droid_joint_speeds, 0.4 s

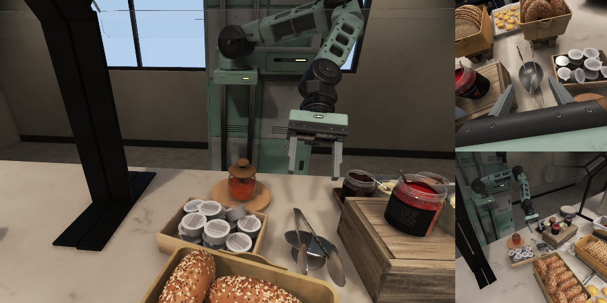R joints -66 74 -61 103 138 18 108, 846 63 146, 77 -14 -62, -15 -99 3, 69. Torso joints 843. Camera 1253 -62 368, -90 -8 -42, -9 100 0

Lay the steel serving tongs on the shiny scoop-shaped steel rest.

[-0.10, -0.18, 0.04, 0.20, -0.09, 0.00, 0.04, 0.00, 0.003]
